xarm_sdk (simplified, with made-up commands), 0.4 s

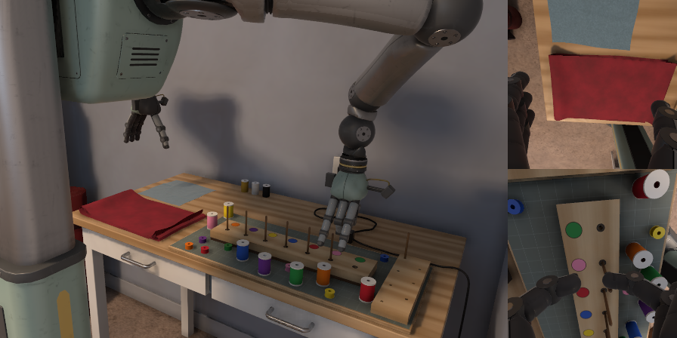R 420 -365 106, -5 -1 -100, -100 -2 5, 20, tips 0 -21 129, 23 92 137, 0 18 130, -23 93 138. L 480 319 213, 0 0 -100, 0 -100 0, 126, tips 0 76 145, 23 -74 147, 0 -74 147, -23 -74 147. Base. Camera -423 -632 501, 82 50 -28, 53 -85 3
right.set_servo_cartesian([419.8, -365.3, 105.6, 177.1, -0.3, -88.9])
right.set_gripper_position(138)
right.move_thumb(0.0, -20.5, 128.7)
right.move_index(23.0, 92.1, 137.2)
right.move_middle(0.0, 17.6, 130.4)
right.move_ring(-23.0, 92.5, 137.5)
left.set_servo_cartesian([479.7, 318.8, 213.4, -180.0, 0.1, 0.0])
left.set_gripper_position(850)
left.move_thumb(0.0, 75.7, 144.9)
left.move_index(23.0, -74.1, 146.5)
left.move_middle(0.0, -74.1, 146.5)
left.move_ring(-23.0, -74.1, 146.5)
base.move(0.0, 0.0, 0.0)

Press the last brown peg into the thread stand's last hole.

right.set_servo_cartesian([483.6, -436.2, 107.2, 178.7, 0.1, -89.0])
right.set_gripper_position(134)
right.move_thumb(0.0, -19.9, 129.1)
right.move_index(23.0, 102.8, 129.1)
right.move_middle(0.0, 17.6, 130.3)
right.move_ring(-23.0, 102.6, 129.0)
left.set_servo_cartesian([480.3, 318.3, 213.1, -180.0, 0.2, 0.0])
base.move(0.1, 0.0, 0.0)
